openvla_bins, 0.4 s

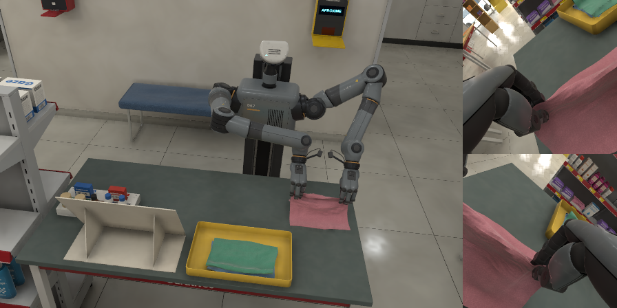R 286 172 1768, -5 83 55, -11 54 -83, 0, tips 14 39 122, 24 50 125, 6 59 122, -13 48 121. L 466 192 1752, -6 82 56, 12 -56 82, 0, tips 18 -42 121, 24 -57 124, 6 -53 123, -13 -50 121. Base. Camera 1200, 4 -83 -55

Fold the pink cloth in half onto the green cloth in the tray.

120 117 92 128 128 128 0 128 128 128 128 128 128 128 128 128 128 128 128 119 118 91 128 128 128 0 128 128 128 128 128 128 128 128 128 128 128 128 128 128 128
